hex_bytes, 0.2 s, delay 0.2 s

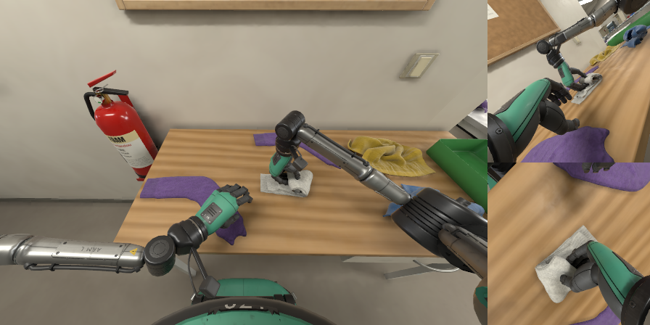R 168 461 327, 66 75 5, -75 66 -5, 17, tips 16 31 125, 21 63 126, 4 63 126, -13 63 122, -27 64 109. L -6 431 205, 41 80 44, -53 60 -59, 44, tips 15 -17 125, 21 -76 125, 4 -76 125, -13 -76 121, -28 -79 109. Base. Head 0 43. Camera 1315, 0 75 66, 100 0 0

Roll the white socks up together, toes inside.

7FC8027DE7C480580EB5780080080080281C8008008207FE8008298007FF81D8008008008008008008008AC800800800800800800800800800800800800800800800800800800800800
